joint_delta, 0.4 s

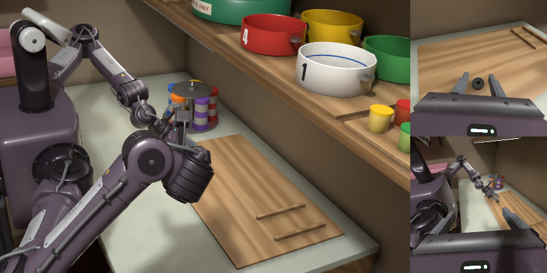R joints 88 118 -41 116 -78 87 -123, 254 -322 327, 21 91 -36, 98 -22 0, 110. L joints 116 47 -119 131 -33 -34 -49, 509 40 52, 71 -41 -57, -50 -87 0, 46. Torso joints 528. Base. Camera -54 -1059 827, 41 77 -50, 90 -44 5

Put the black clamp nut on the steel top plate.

L497499499499504499496500 B500500500
